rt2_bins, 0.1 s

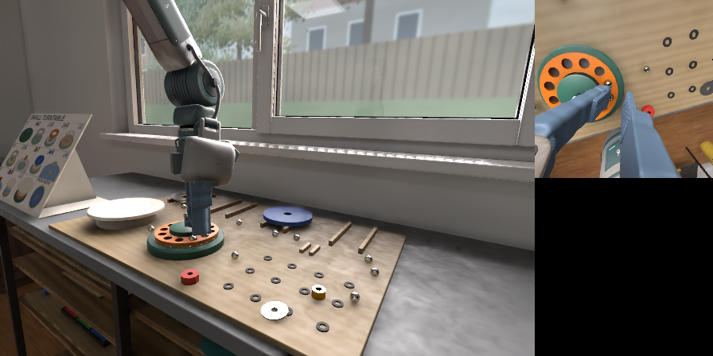R 429 -156 65, -8 -7 -99, -72 -69 10, 22. Camera 14 -411 251, 94 30 -19, 31 -95 3

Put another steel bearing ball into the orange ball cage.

0 125 110 127 125 131 120 193
